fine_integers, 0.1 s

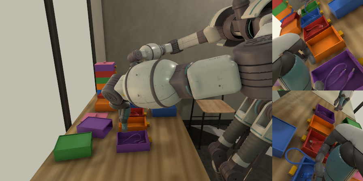R 619 -201 126, -2 0 -100, 9 100 -1, 0, tips 24 46 133, 28 65 135, 9 55 81. L 670 236 98, 0 0 -100, -8 100 0, 28, tips 24 -24 134, 24 -92 136, 9 -54 93. Base. Camera 591 970 509, 3 -95 -31, -100 -2 -3
61889,-20076,12561,-1467,-31197,79,0,2416,4556,13331,2840,6485,13510,883,5526,8079,66984,23575,9787,1282,-31374,-4,2843,2389,-2426,13356,2434,-9220,13568,870,-5398,9261,0,0,0

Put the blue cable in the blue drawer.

64920,-20365,10800,-1489,-31256,109,0,2500,4928,13179,2887,6167,13341,884,5467,8102,67016,23589,9815,1282,-31377,7,2855,2428,-2465,13353,2436,-9164,13562,872,-5400,9274,1,0,1
